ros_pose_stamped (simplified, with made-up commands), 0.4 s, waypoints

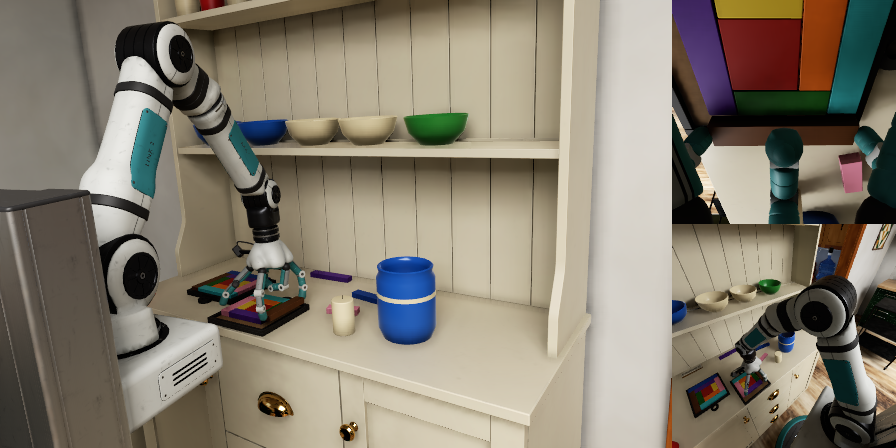R 520 32 37, -1 -6 -100, 48 -88 5, 125, tips 0 -119 127, 111 -37 130, 42 58 147, 13 -17 93, -69 -22 147. Base. Camera -454 -653 489, 86 46 -23, 45 -89 -6
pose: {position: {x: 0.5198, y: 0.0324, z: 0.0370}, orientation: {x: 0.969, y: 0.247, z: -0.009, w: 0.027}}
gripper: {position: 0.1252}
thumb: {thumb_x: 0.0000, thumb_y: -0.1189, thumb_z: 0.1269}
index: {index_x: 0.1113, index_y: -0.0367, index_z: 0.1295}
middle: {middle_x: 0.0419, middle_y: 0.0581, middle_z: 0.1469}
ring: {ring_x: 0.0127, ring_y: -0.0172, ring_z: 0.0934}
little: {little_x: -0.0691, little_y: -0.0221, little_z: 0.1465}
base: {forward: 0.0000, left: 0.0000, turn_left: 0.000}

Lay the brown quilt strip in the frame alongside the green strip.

pose: {position: {x: 0.5198, y: 0.0368, z: 0.0350}, orientation: {x: 0.968, y: 0.248, z: -0.010, w: 0.027}}
gripper: {position: 0.1108}
thumb: {thumb_x: 0.0000, thumb_y: -0.1191, thumb_z: 0.1277}
index: {index_x: 0.1111, index_y: -0.0375, index_z: 0.1296}
middle: {middle_x: 0.0368, middle_y: 0.0537, middle_z: 0.1475}
ring: {ring_x: 0.0128, ring_y: -0.0172, ring_z: 0.0931}
little: {little_x: -0.0636, little_y: -0.0187, little_z: 0.1473}
base: {forward: -0.0002, left: -0.0009, turn_left: 0.000}
